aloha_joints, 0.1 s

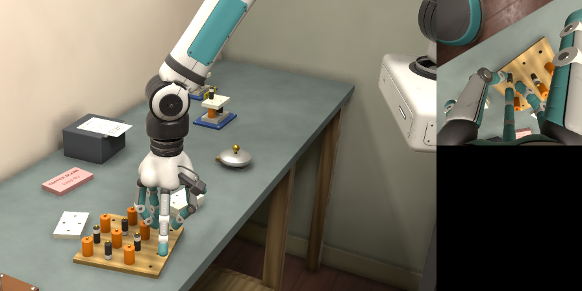R joints -18 51 97 0 32 30, 579 170 59, 0 0 -100, 98 -20 0, 22, tips 0 -19 147, 113 -37 129, 11 16 146, -11 16 147, -113 -37 129. Torso joints 778. Camera 437 1116 673, 5 -90 -43, -100 -8 5
[-0.316, 0.896, 1.695, -0.001, 0.551, 0.519, 0.14, 0.000, -0.019, 0.147, 0.113, -0.037, 0.129, 0.011, 0.016, 0.146, -0.011, 0.016, 0.147, -0.113, -0.037, 0.129, 0.778]

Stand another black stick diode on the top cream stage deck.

[-0.316, 0.925, 1.686, -0.001, 0.530, 0.519, 0.14, 0.000, -0.020, 0.146, 0.112, -0.036, 0.130, 0.011, 0.016, 0.147, -0.012, 0.016, 0.146, -0.113, -0.037, 0.129, 0.778]
